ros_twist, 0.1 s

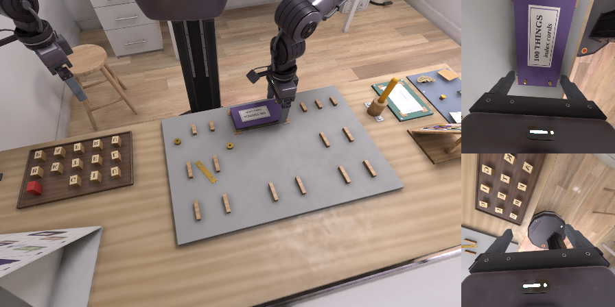R 350 -284 184, 0 0 -100, -76 -65 0, 110. L 329 269 45, 0 0 -100, -98 -21 0, 96. Base. Camera 871 122 629, -54 0 -84, 3 100 -2

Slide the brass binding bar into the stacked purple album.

right_twist: {linear: {x: 0.000, y: 0.000, z: 0.000}, angular: {x: 0.00, y: 0.00, z: 0.00}}
right_gripper: {position: 0.110}
left_twist: {linear: {x: 0.002, y: -0.007, z: 0.064}, angular: {x: 0.00, y: 0.00, z: 0.00}}
left_gripper: {position: 0.096}
cmd_vel: {linear: {x: 0.000, y: 0.000}, angular: {z: 0.00}}
